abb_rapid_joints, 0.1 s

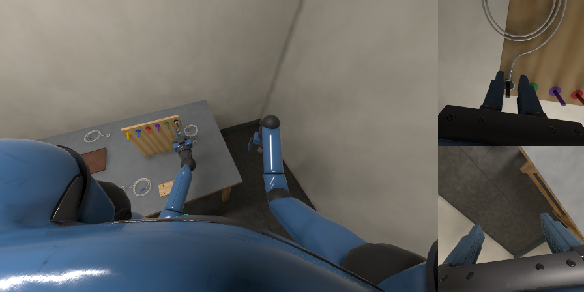R joints -11 23 88 0 -111 11, 556 -120 181, 0 0 -100, 0 100 0, 94. L joints 1 -11 100 -94 -30 94, 551 340 240, 85 53 1, -53 85 0, 25. Torso joints 783. Base. Camera 99 14 894, 52 11 -85, 20 -98 0
T_ROB_R: MoveAbsJ [-11.4,22.8,88.0,0.0,-110.9,11.4], vmax, fine, tool0;
T_ROB_R: g_MoveTo 94.0;
T_ROB_L: MoveAbsJ [1.5,-11.5,100.0,-93.7,-30.3,93.8], vmax, fine, tool0;
T_ROB_L: g_MoveTo 24.6;
Set_torso [782.7];
Set_base [0.0,0.0,0.0];

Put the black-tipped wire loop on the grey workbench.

T_ROB_L: MoveAbsJ [3.2,-9.0,97.5,-93.5,-28.5,93.6], vmax, fine, tool0;
T_ROB_L: g_MoveTo 19.6;
Set_base [-0.1,0.3,0.0];
